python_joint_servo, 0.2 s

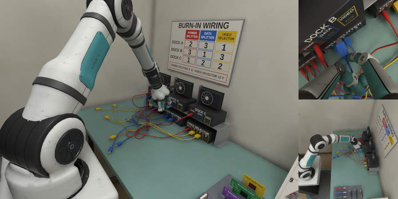R joints -33 36 93 -32 30 -122, 667 320 919, 48 0 -87, -87 0 -48, 39, tips 0 28 99, 7 -1 146, 16 22 108, -16 22 108, -9 -2 147. Torso joints 633. Base. Camera 51 -343 1305, 56 75 -36, 81 -58 6
arm.servo_j([-0.582, 0.629, 1.617, -0.559, 0.530, -2.122])
arm.gripper.move(0.039)
arm.move_thumb(0.000, 0.028, 0.099)
arm.move_index(0.007, -0.001, 0.146)
arm.move_middle(0.016, 0.022, 0.108)
arm.move_ring(-0.016, 0.022, 0.108)
arm.move_little(-0.009, -0.002, 0.147)
torso.move(0.633)
base.move(0.000, 0.000, 0.000)

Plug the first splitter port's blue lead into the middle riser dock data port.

arm.servo_j([-0.582, 0.635, 1.612, -0.563, 0.526, -2.117])
arm.gripper.move(0.038)
arm.move_thumb(0.000, 0.028, 0.100)
arm.move_index(-0.012, -0.002, 0.133)
arm.move_little(0.011, 0.001, 0.134)
